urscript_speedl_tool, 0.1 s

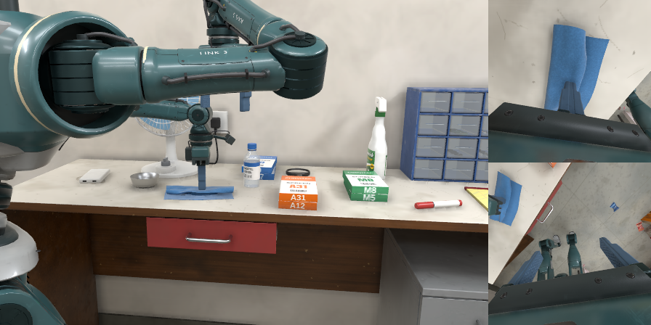R -42 75 905, 0 100 0, 72 0 -69, 110. L -120 336 1192, 1 100 -1, 4 -1 -100, 0. Base. Camera 469, 0 22 98, 100 -1 0

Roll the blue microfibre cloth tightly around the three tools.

speedl(in_tool([0.000, 0.000, 0.000, 0.00, 0.00, 0.00]), a=5) # right
rq_move(0) # right
speedl(in_tool([0.003, 0.079, 0.000, 0.00, 0.00, 0.00]), a=5) # left
rq_move(255) # left
set_base([0.000, 0.000, 0.00])
